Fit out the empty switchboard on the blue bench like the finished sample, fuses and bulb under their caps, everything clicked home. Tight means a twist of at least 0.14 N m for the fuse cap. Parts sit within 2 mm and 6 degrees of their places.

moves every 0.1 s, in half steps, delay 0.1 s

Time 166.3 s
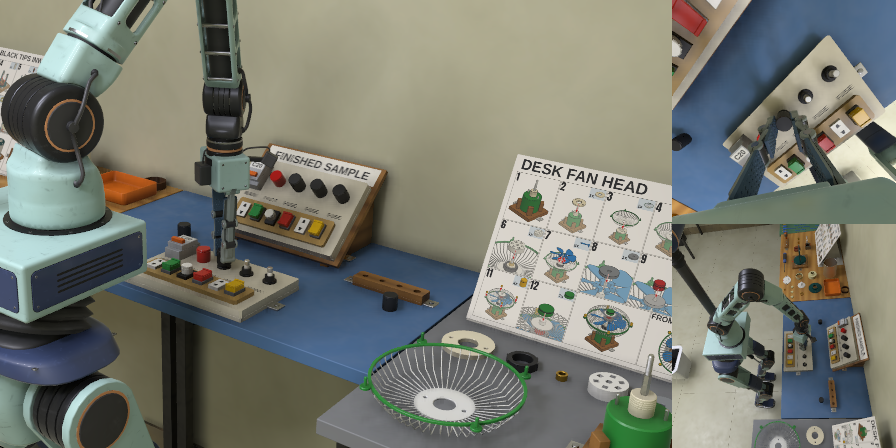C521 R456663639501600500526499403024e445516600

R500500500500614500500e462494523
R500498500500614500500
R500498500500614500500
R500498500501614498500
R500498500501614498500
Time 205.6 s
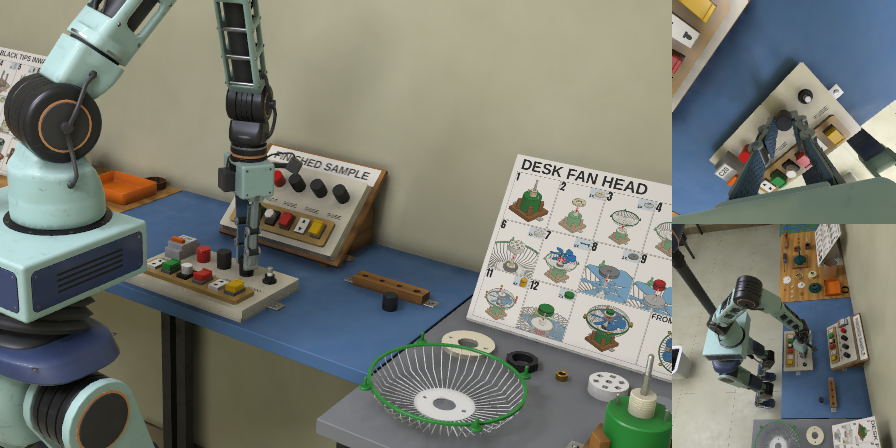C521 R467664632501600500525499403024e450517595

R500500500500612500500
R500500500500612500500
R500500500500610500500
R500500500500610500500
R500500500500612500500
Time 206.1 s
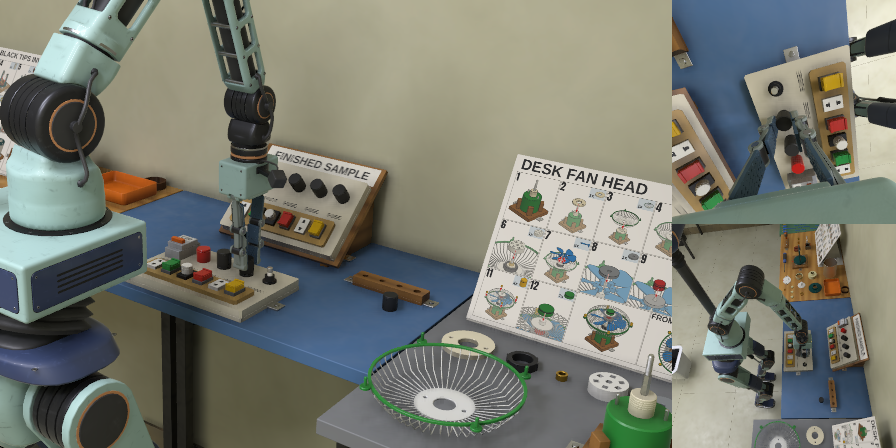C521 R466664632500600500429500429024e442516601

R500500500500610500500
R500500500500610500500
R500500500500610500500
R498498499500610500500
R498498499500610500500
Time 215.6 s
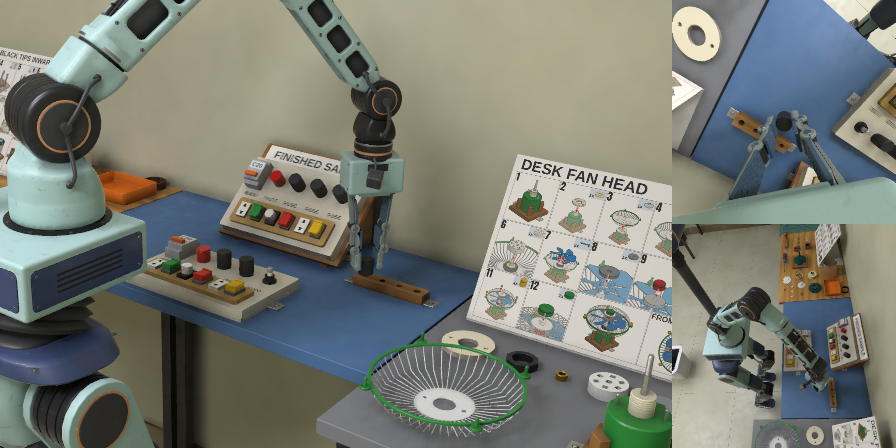C521 R517654617501600500408501461024e460523591

R462494508500436500500
R462496508500436500500
R462496508499438502500
R462498508499438502500
R462498508502436501500
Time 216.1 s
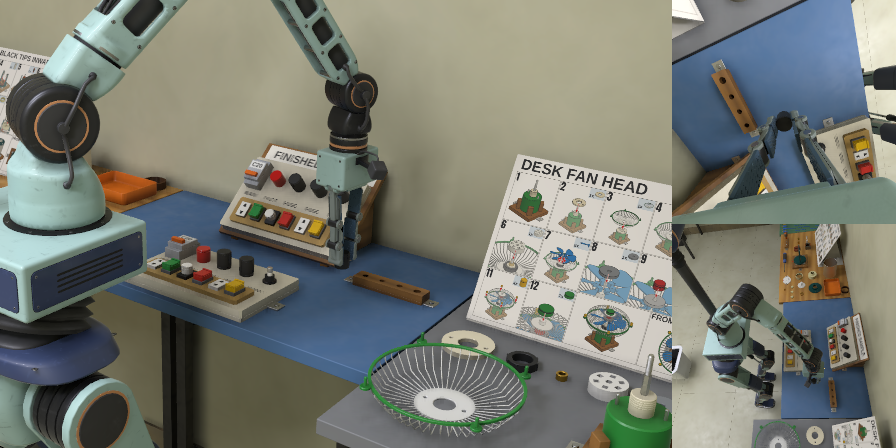C521 R507653619500600500447500415024e457518587

R462500508502436501500
R462500508500436500500e490490494
R462500508499438502500
R462498508499438502500
R463498506500438500500
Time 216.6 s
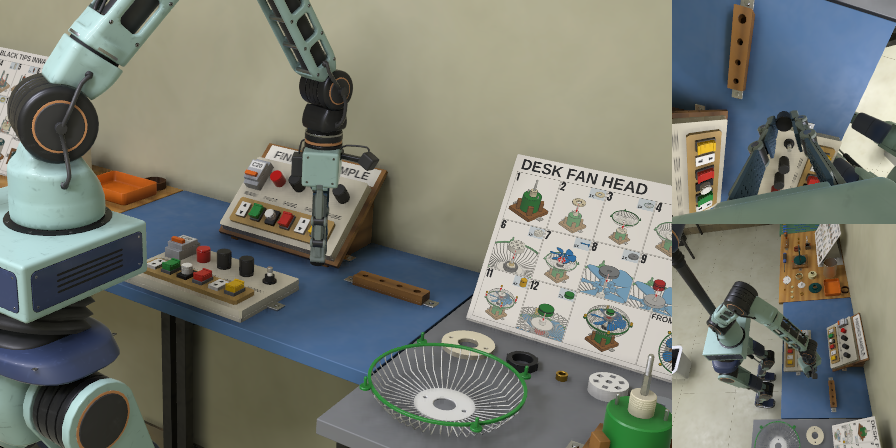C521 R496653621500600500504500400024e455516584

R462500508500436500500
R462500508500436500500
R462500508500436500500
R456502508499438502500e503496482
R450504510499440502500e513502475
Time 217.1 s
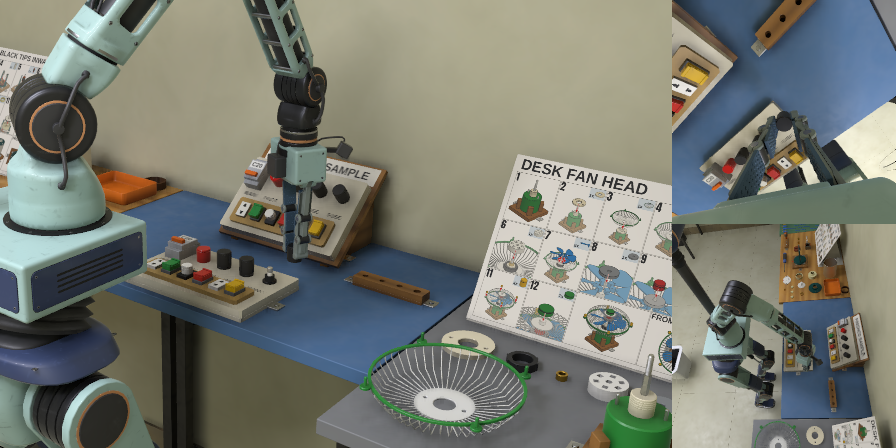C521 R486653623501600499560499420024e454514580

R452512510502458501500e514506482
R459516509502480501500e513508495
R475512507502492501500e509506499
Re504504500
hold
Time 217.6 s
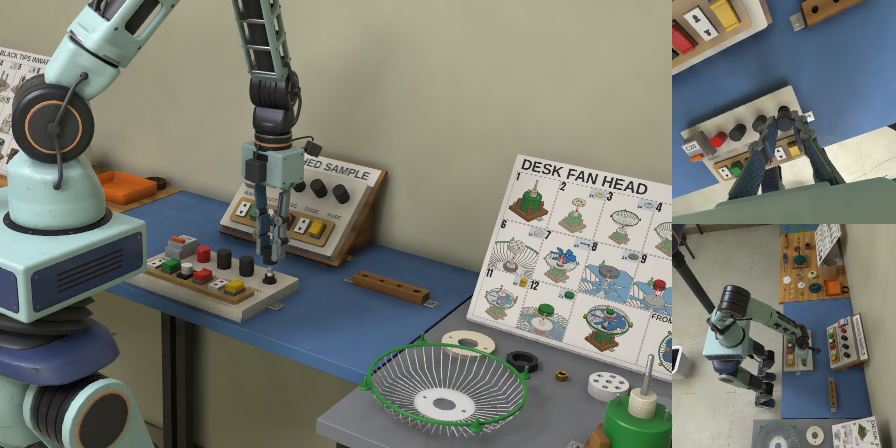C521 R477656625501600500576499435024e457515578

R500500500
R500502500
R500506500498500499500
R500512500
R500516500
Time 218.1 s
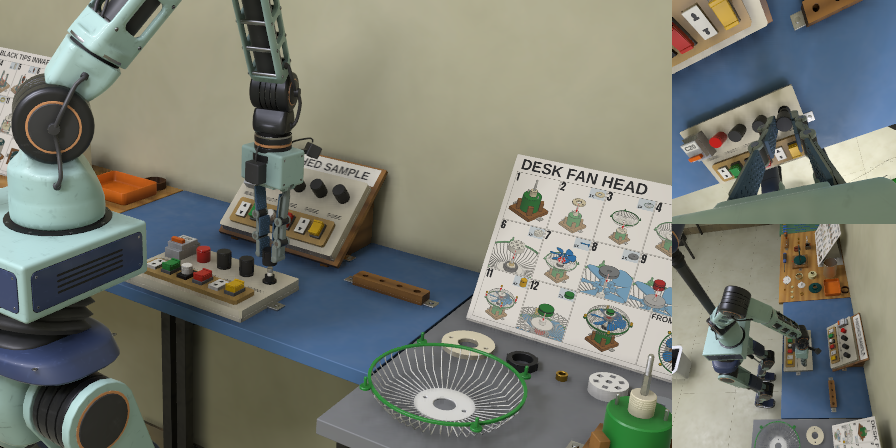C521 R477657625501600499576499435024e457516579

R502516501
R500516500
R500516500
R500514500
R500512500
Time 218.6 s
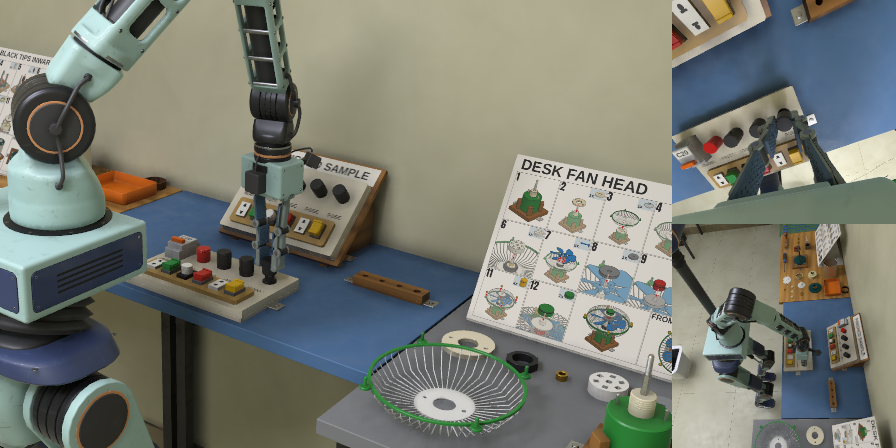C521 R477662625501600499576499435024e459518582

R500510500
R500508500
hold
hold
R500506500500546500500
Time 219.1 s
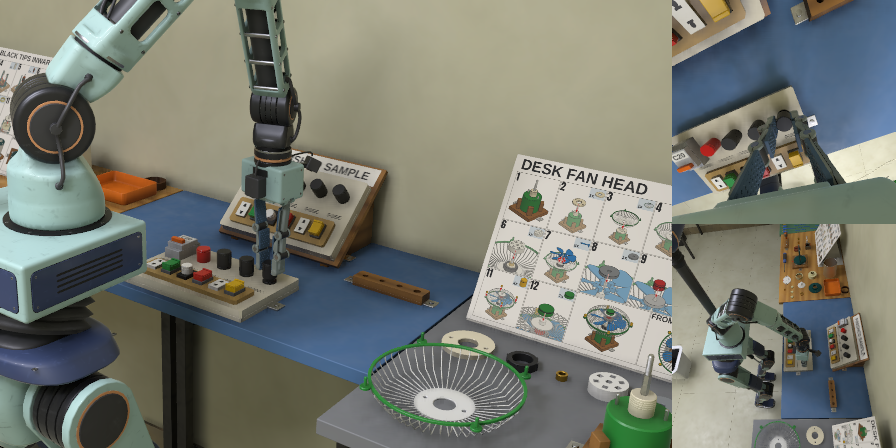C521 R478663625501600499576499435024e460519582

R500506500500594500500
R500506500500612500500
R500506500500614500500
R500504500500614500500
R500504500500614500500
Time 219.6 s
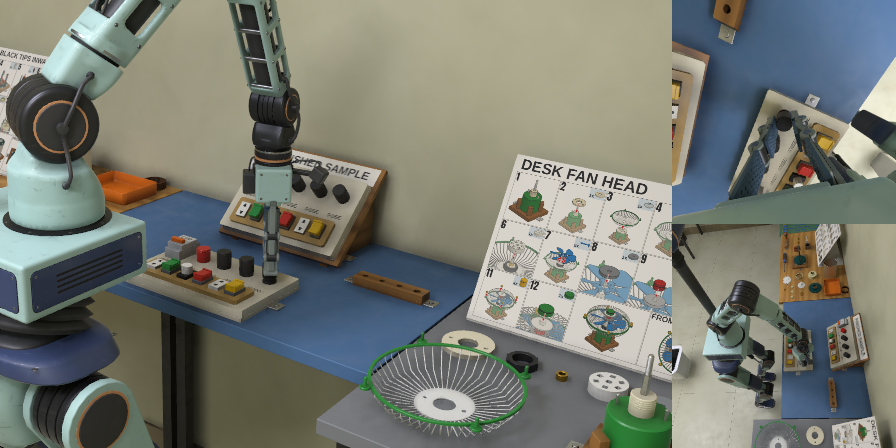C521 R478663625501600500490500401024e454517589

R500504500500616500500
R499504502500616500500
R499504502500616500500
R499504502500612500500
R499504502500614500500
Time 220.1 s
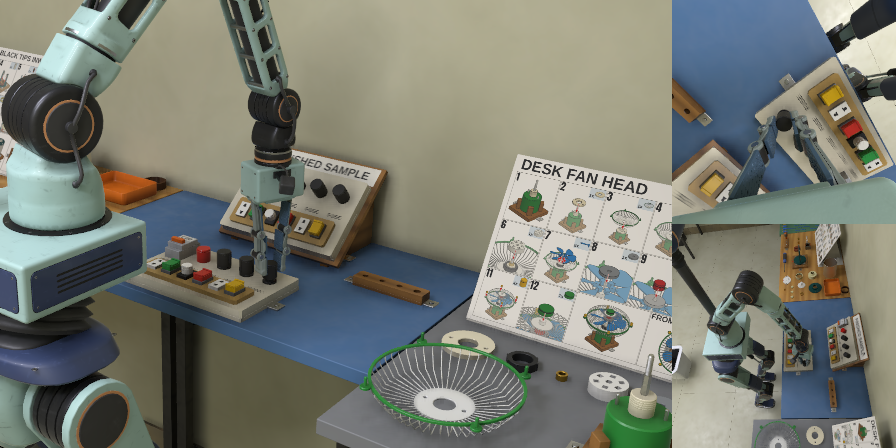C521 R477663625500600500408500460024e447516597

R499504502500614500500
R499504502500614500500
R499504502500614500500
R499504502501614498500e468506534
R499504502501614498500
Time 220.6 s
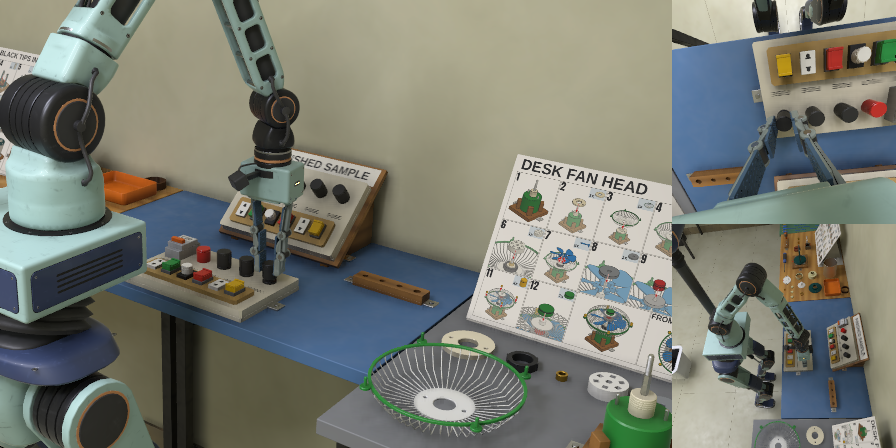C521 R477663625500600501421500561024e440517604

R499504502500614500500
R499504502500616500500
R500502500500614500500
R500502500500614500500
R500502500500614500500
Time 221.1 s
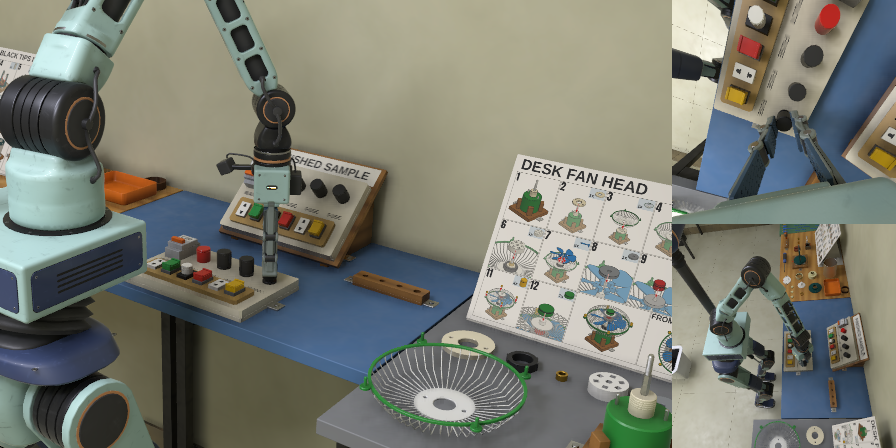C521 R477663626500600501515499599024e432519612

R500502500500612500500
R500502500500612500500
R500502500500612500500
R500502500500614500500
R500502500500614500500e465526537
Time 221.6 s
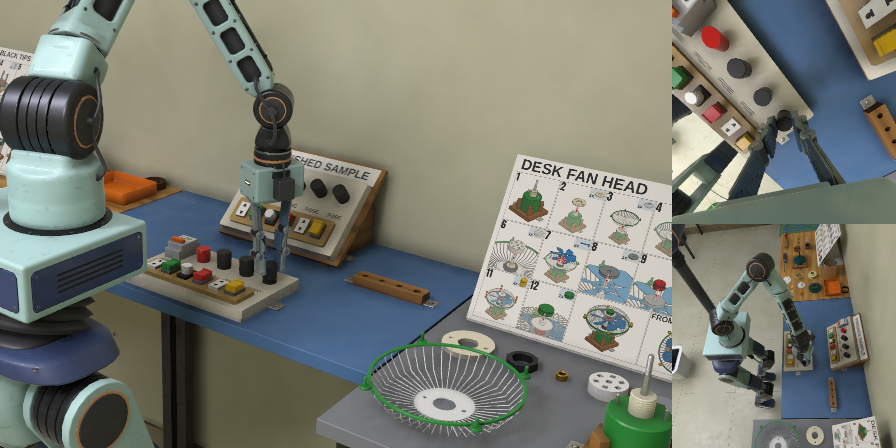C521 R477663626500600502593500536024e424523620

R500502500500614500500
R500502500500612500500
R500502500500614500500
R500502500500612500500
R500502500500612500500
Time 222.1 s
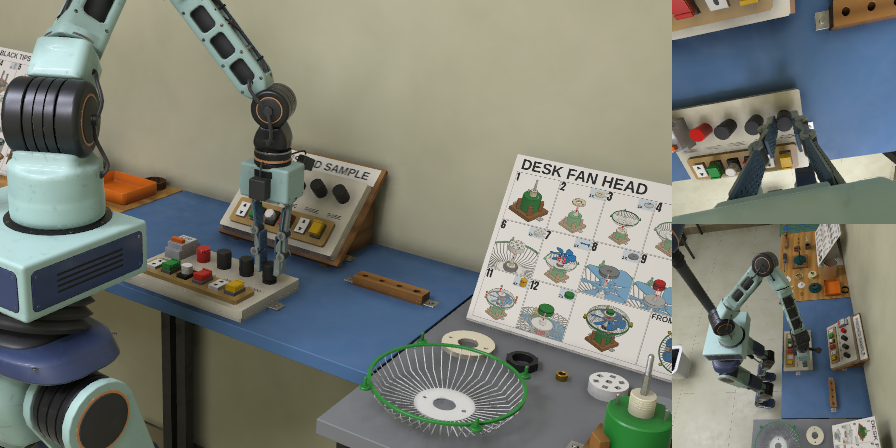C521 R477663626500600502577501436024e416530628

R500502500500612500500
R500502500500612500500e472532525
R500502500500606500500
R500500500500568500500
hold
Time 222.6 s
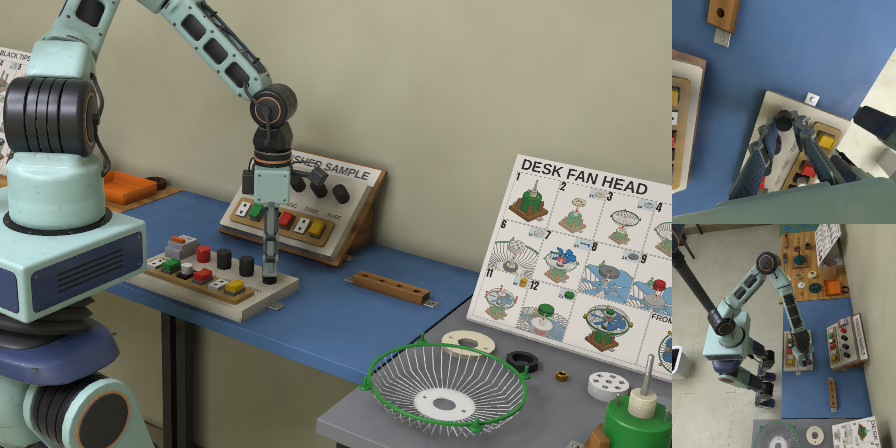C521 R477663626500600502497502400024e410537634

hold
R499500502500500500500
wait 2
R499500502500500500510
R499500502500500500509
hold
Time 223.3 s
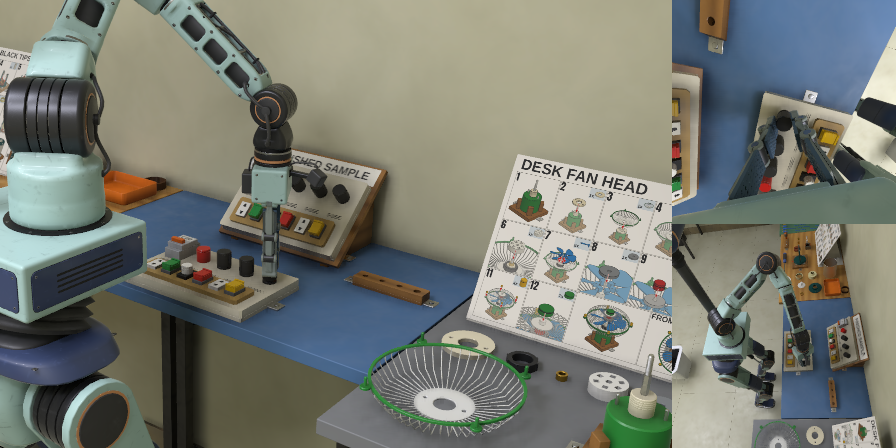C521 R477663626500600501495501400027e410537634

hold
R501500498500492500500
R499502497500452500500
R498502499500410500500
R500498500500388500500e522474479
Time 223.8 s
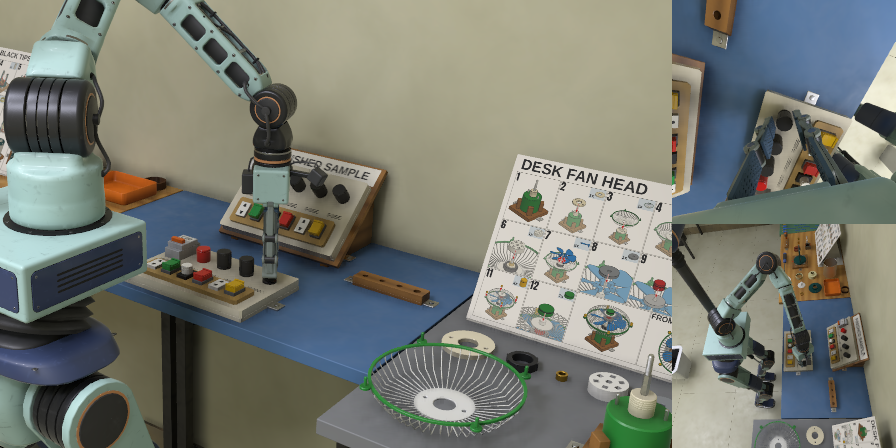C521 R476663626500600501519501402034e412535632

R500498500500384500500
R500500500500384500500
R501500498500386500500
R500500500499386502500e527478477
R500500500499386502500
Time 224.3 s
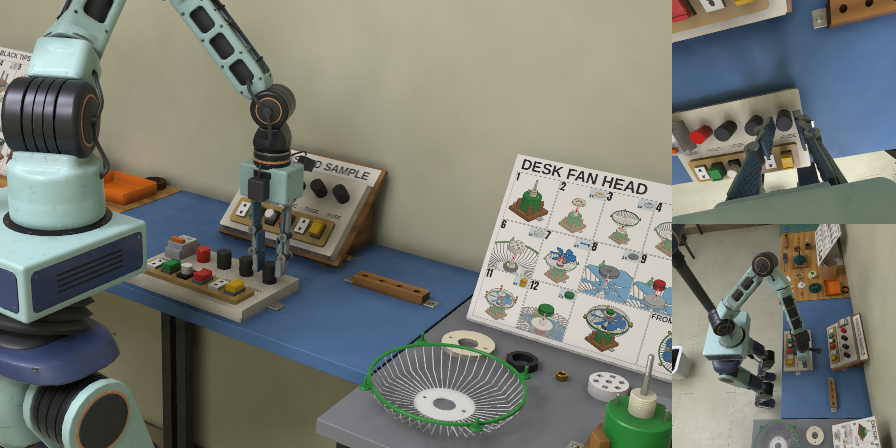C521 R477663626500600502595501470034e419527625

R500500500500384500500
R500498500500386500500
R500498500500384500500
R500500500500386500500e529482473
R500500500500388500500
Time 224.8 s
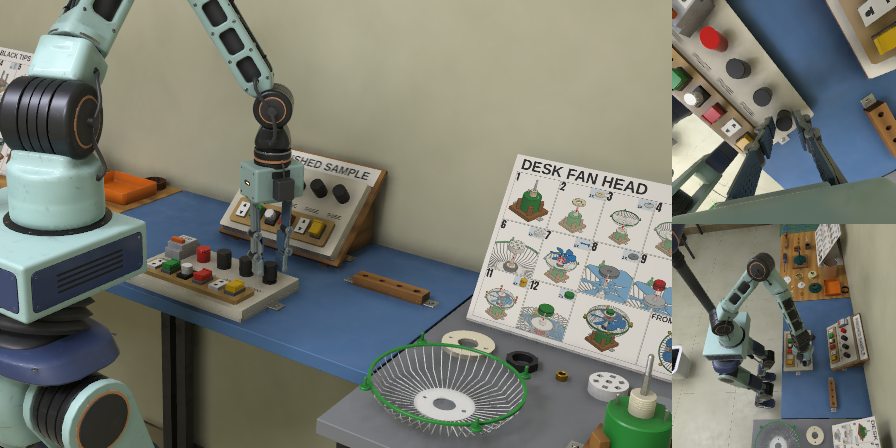C521 R477663626500600501571499571034e427522617

R500500500500386500500
R500500500500384500500
R500500500500386500500
R500500500499386502500
R500500500499386502500
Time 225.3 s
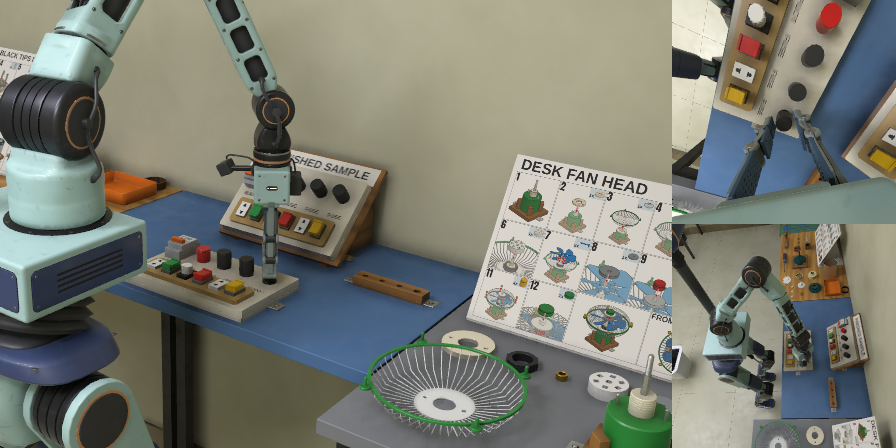C521 R477663626501600501472499596034e436518609

R500500500500384500500
R500500500500386500500e522494474
R500500500500386500500
R500500500500386500500
R500500500500386500500
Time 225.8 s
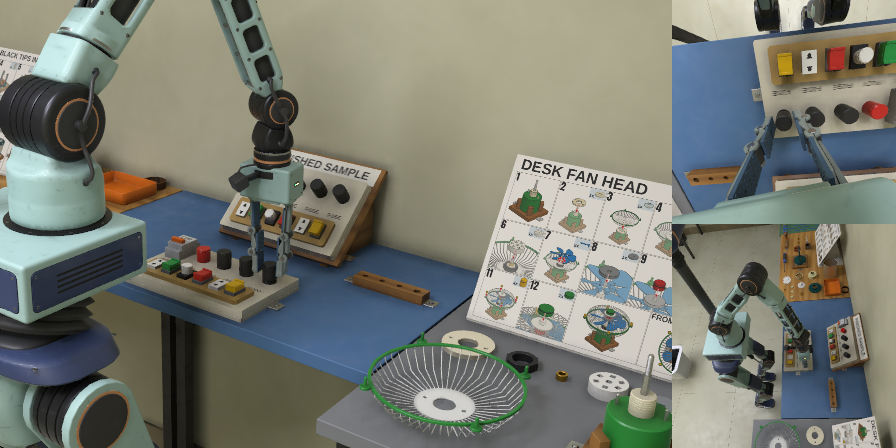C521 R477663625501600500402500519034e443516601

R500500500500388500500
R500500500500386500500
R500500500500384500500
R500500500499384502500e523502475
R500500500500386500500
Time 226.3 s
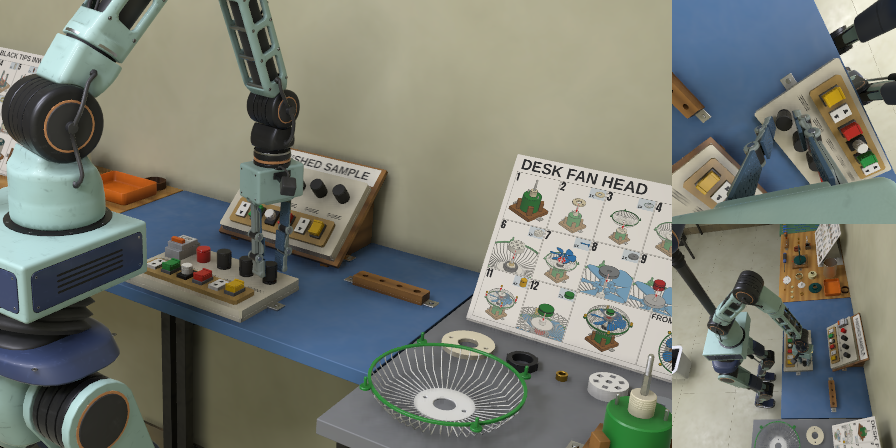C521 R477663625501600500437500423034e450516594

R500500500500386500500
R501500498500386500500
R500500500500388500500
R500500500500396500500
R500500500500434500500
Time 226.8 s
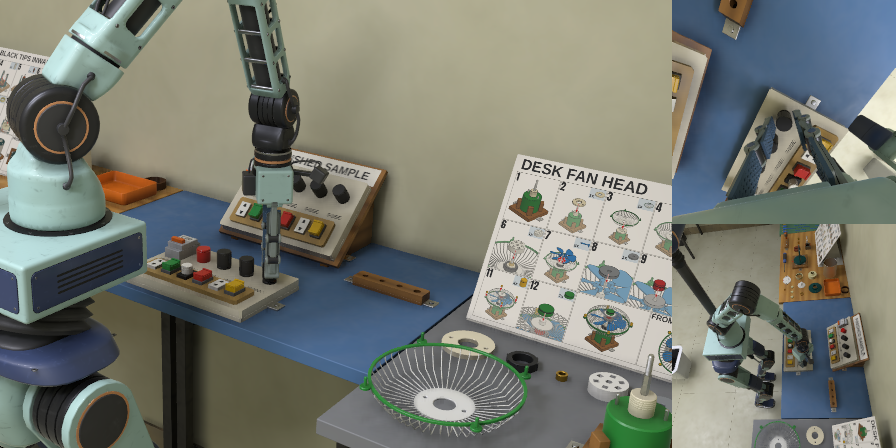C521 R477663625501600500538499407034e457518586

R500500500500478500500
hold
hold
R500500500500500500466
hold
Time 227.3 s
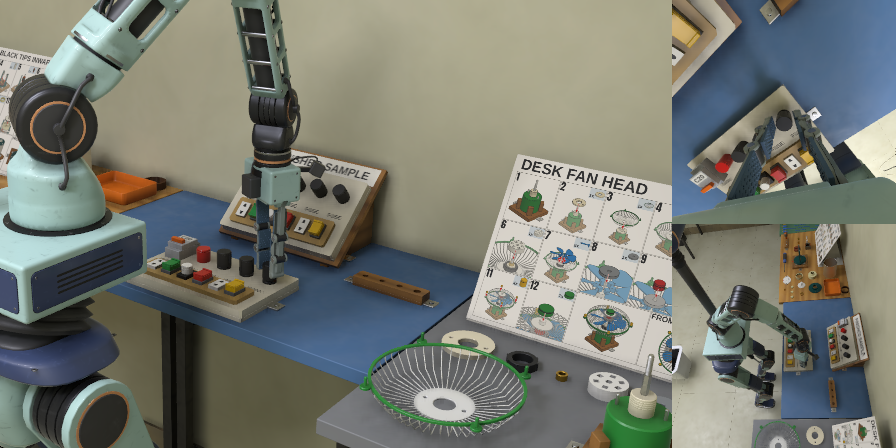C521 R477663625501600499555499416034e458518585

hold
hold
hold
hold
R500500500500508500500
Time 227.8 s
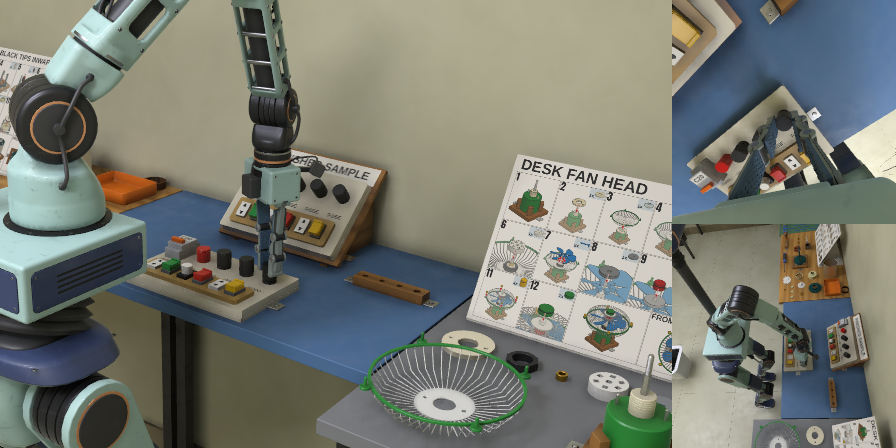C521 R477663625501600499555499416024e458518585

R500500500500548500500
R500500500500592500500
R500500500500612500500
R500500500500614500500
R500500500500614500500
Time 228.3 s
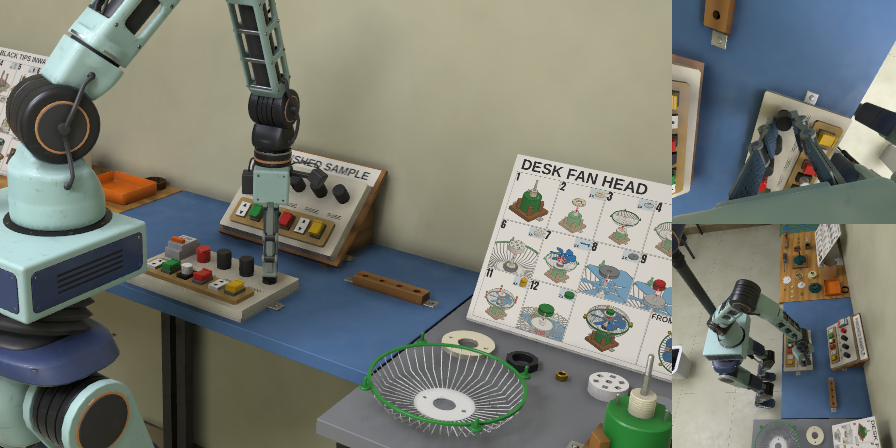C521 R477663625500600499480500402024e453517590

R500500500500614500500e471496533
R500500500500616500500
R500500500501616498500
R500500500501614498500
R500498500500614500500
